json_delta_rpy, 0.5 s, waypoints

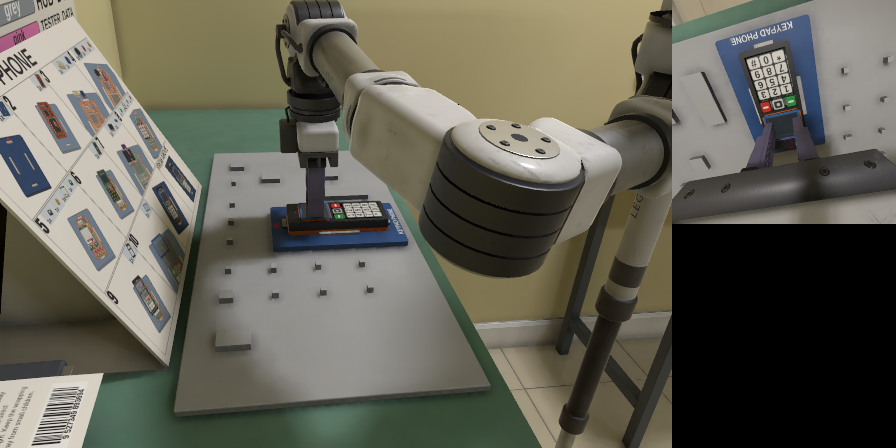R 630 -150 52, -1 0 -100, 1 100 0, 25. Camera 702 520 381, -13 -87 -47, -99 14 3

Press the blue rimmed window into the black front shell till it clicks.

{"arm": {"position": {"x": 0.7, "y": -0.3, "z": -11.4}, "rotation": {"roll": -0.1, "pitch": 0.1, "yaw": 0.0}}}
